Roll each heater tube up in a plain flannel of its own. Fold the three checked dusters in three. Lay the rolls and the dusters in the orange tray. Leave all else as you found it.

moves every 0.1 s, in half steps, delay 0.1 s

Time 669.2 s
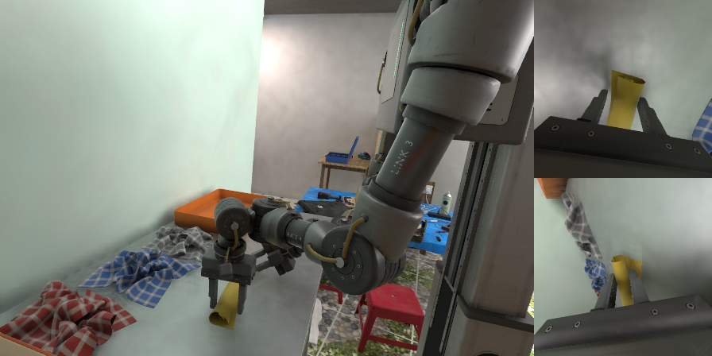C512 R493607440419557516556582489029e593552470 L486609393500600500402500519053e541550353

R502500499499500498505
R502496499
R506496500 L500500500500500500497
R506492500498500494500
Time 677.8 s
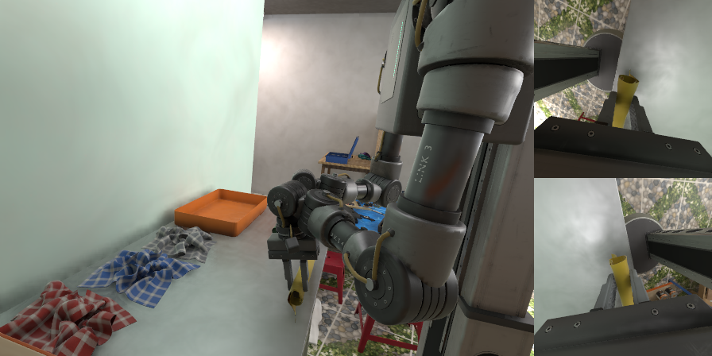C512 R540599445520598494594479471024e597552478 L526599401520598494406521528024e551552340

R494520502 L494520502
R492518502501500502500 L492516502501500504500
R492514502501500504500 L492514502502500506500
R490512503502500508500 L490514501502500508500
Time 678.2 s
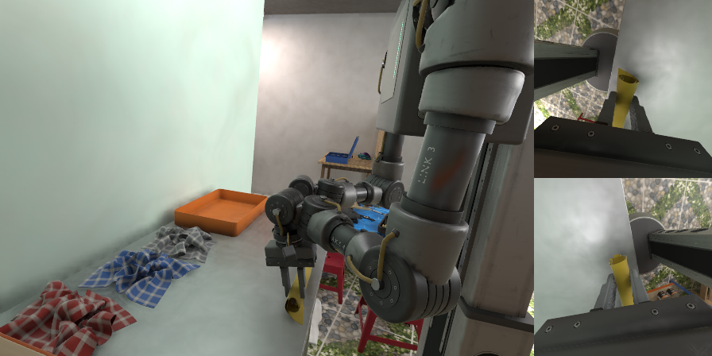C512 R539603446520598494594480471024e597552475 L525603401520598494406521528024e553552341

R490512503505500509500 L490514503503500510500
R488514503505500511500 L488512503503500512500
R487512504504500513500 L487512504503500512500
R487510504504500513500 L487512504504500513500
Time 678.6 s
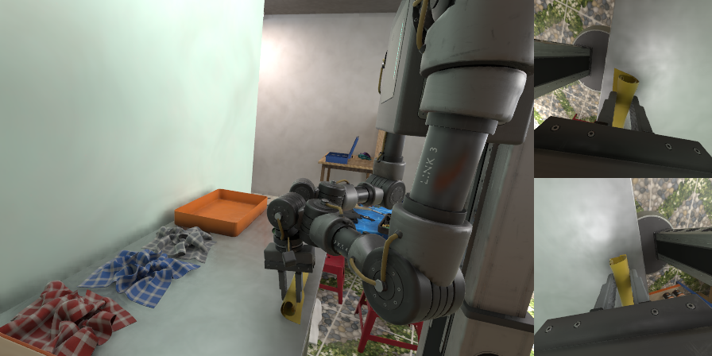C512 R536607447512599497595488471024e599552475 L522606402512599496405513529024e554552340

R487510504503500512500 L488510503504500513500
R488510503503500512500 L488508503505500511500
R490506503503500510500 L490506503505500509500
R495504504502500508500 L493504504502500508500
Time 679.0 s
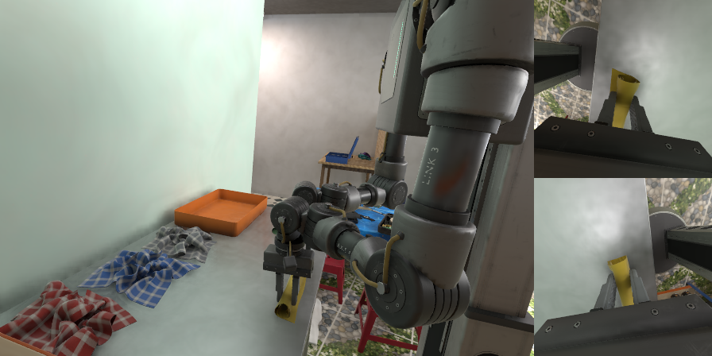C512 R533609447503600499596497471024e601552476 L520609402504600499404504529024e555552339

R497504503502500506500 L494502502502500506500
R498502501 L496502501501500504500
hold
hold
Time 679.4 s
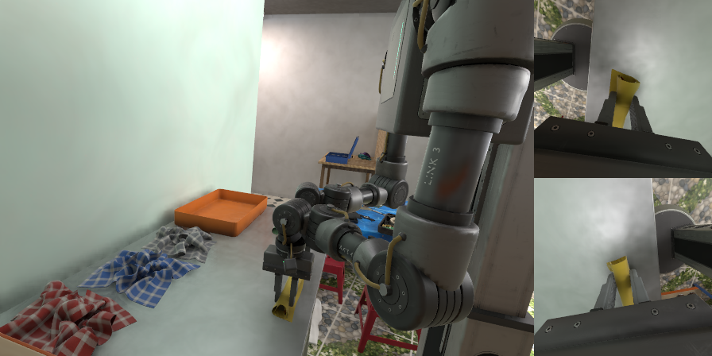C512 R533609448500600500596500471024e601552476 L519609403500600500404500529024e555552338

R500502500500500500493 L500500500500500500493
hold
hold
hold
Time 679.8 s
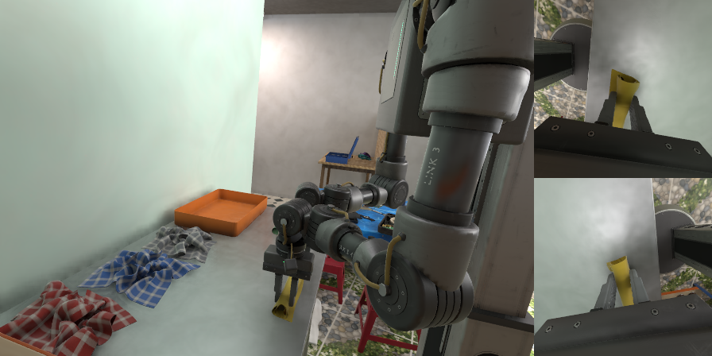C512 R533609448499600500596501471024e601552476 L519609403500600500404500529024e555552338

R500502500499500498510 L500500500500500500510
hold
R500502500500500500515 L500500500500500500515
hold
hold
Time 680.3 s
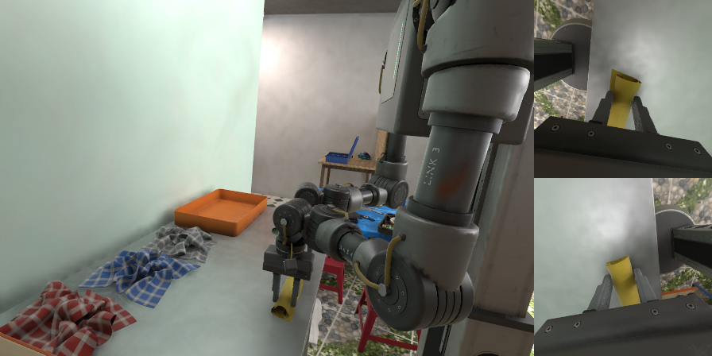C512 R533609448500600500596500471039e601552476 L519609403500600500404500529039e555552338

R500494500 L499494498
R500488500500500500505 L499490498500500500505
R500480500 L498482501
R500474500 L500474500
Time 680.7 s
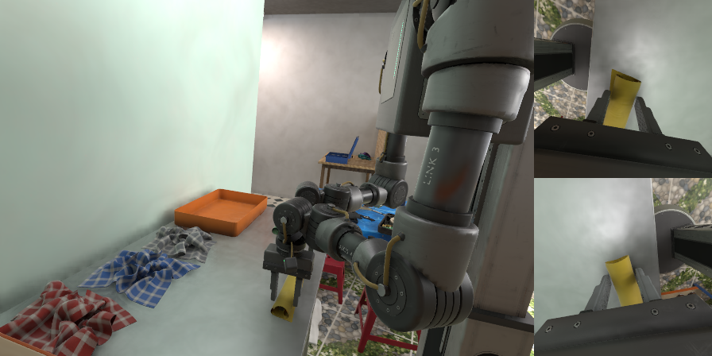C512 R533607448500600500596500471044e600551478 L519608403500600500404500529044e553552337

R498470501 L500468500
R496466501 L498466501
R492466500 L490466503
R480466502 L479466506
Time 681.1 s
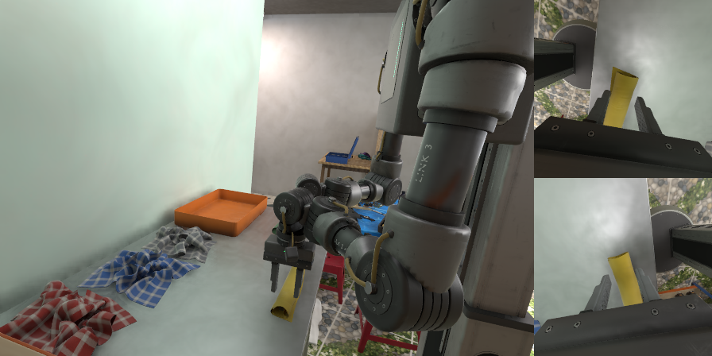C512 R532601448500600500596500471044e597551484 L518601403500600500404500529044e547551335

R460466505e452498505 L459466509e462496519
R440464507 L439464511
R424464509 L419464515
R415464509 L411466517
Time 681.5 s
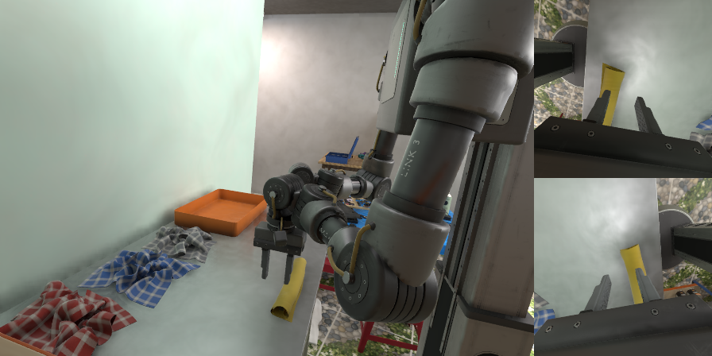C512 R524594449500600500596500471044e589550484 L510594404500600500404500529044e541551338

R412466510 L407466518
R412468512 L407468518
R416472511 L411472517
R416474511500502500500 L413474516
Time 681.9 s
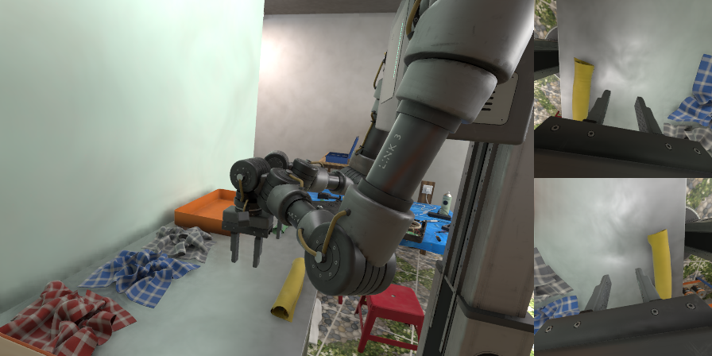C512 R504586451500600500596500471044e570548477 L489586408500600500404500529044e530547351

R413476510500506500500 L409476515
R408476512500510500500 L403476517500502500500
R404476513501512502500 L400478520
R402478513501514502500 L400478520501502502500
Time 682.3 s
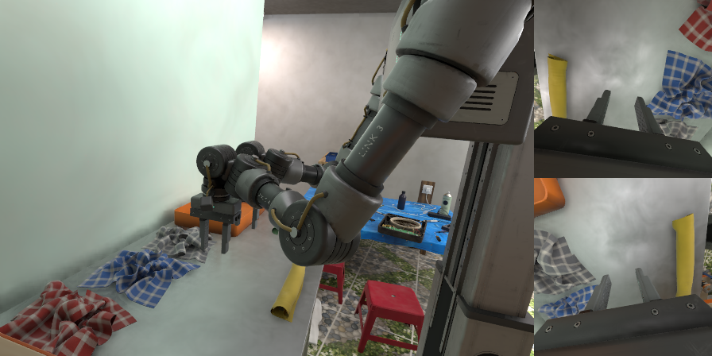C512 R485581454501600499594499466044e553543471 L469581412501600500405501530044e520541363

R406480512501514502500 L400480520501502502500
R412480510500514500500 L405480518499502502500
R424484509502514499500 L419484515499502502500
R434486508502512501500 L430486511501502502500
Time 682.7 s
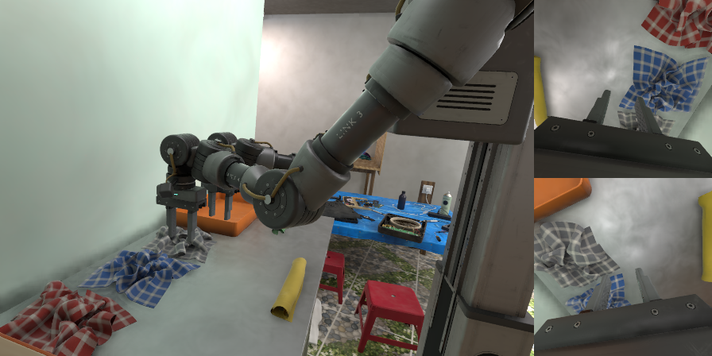C512 R465577456501600499590499457044e537533464 L448577416501600500405501532044e508530374

R454490507501508502500 L451490510501502502500
R470492504501506502500 L469492507
R486496502 L486496502
hold
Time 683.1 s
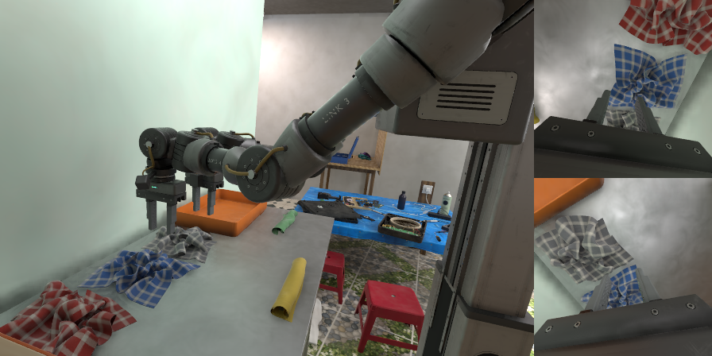C512 R456576457501600500587499452044e531528462 L439576418500600500405500533044e504525378

hold
L500500500500500500500
hold
hold
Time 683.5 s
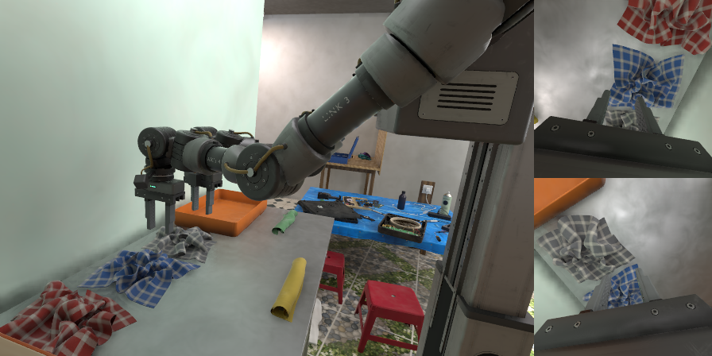C512 R456575457500600500587500451044e531528462 L438575418500600500406500533044e503524378

B500500501
B500500511
B500500527
R499500496 L499500496 B500500541
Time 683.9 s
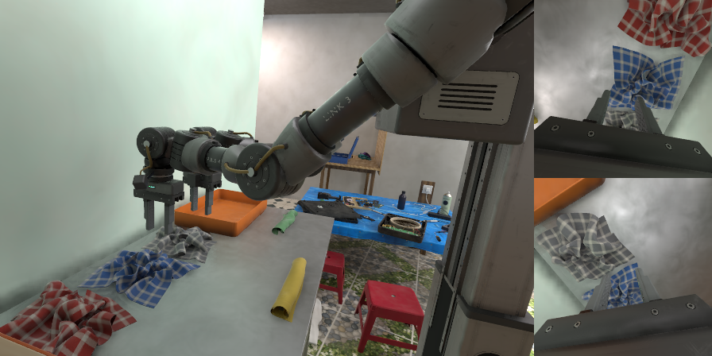C512 R454575453500600500589500454044e529528460 L438575413500600500404500529044e504524375

B500500540
B500500526
hold
R504500510 L504498510
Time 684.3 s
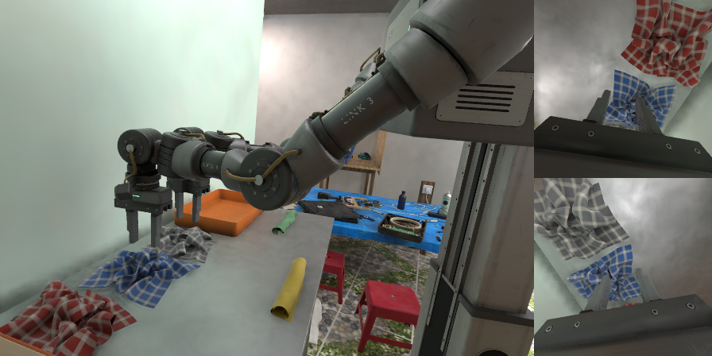C512 R450575439500600501592500462044e524528454 L437576398500600500402500521044e506524368

hold
R500500502
hold
L499500494
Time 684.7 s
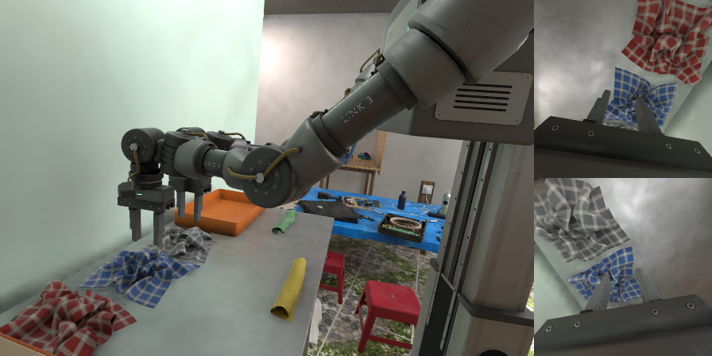C512 R450575442500600500592500461044e524528455 L437575401500600500402500522044e506524368

hold
hold
hold
hold
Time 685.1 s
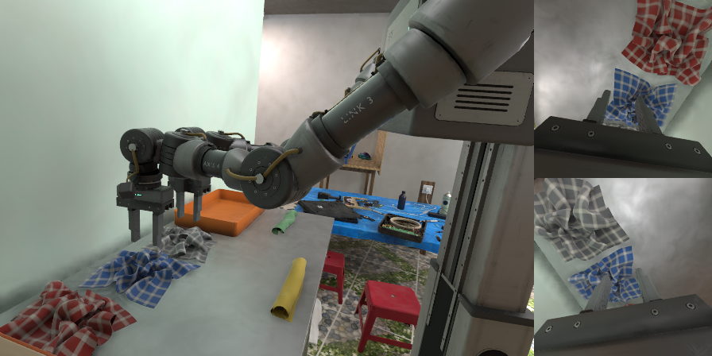C512 R450575441500600500592500461044e524528455 L437575400500600500402500522044e506524368

R500500498
R500508498e500510500 L500510498e500510500
R500524500e500524500 L500524500e500524500
R500542502e500538500 L500540502e500538500
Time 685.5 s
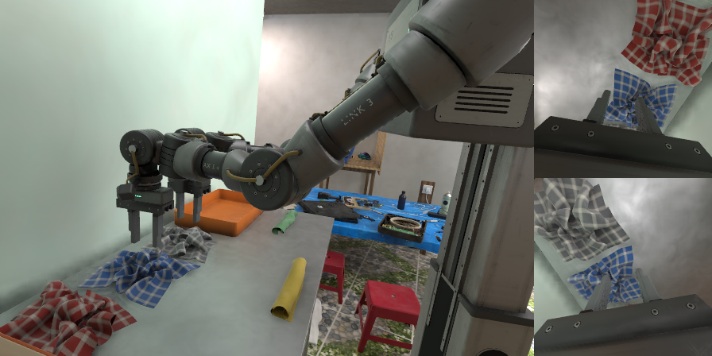C512 R450578441500600500592500461044e524530454 L437578400500600500402500522044e506527368

R500552500e502544498 L500550502e500544502
R500554500e502546498 L500554500e502544502
R502546500e502544498 L500548498e500544500
R502540500e500542500 L500540498e500542500
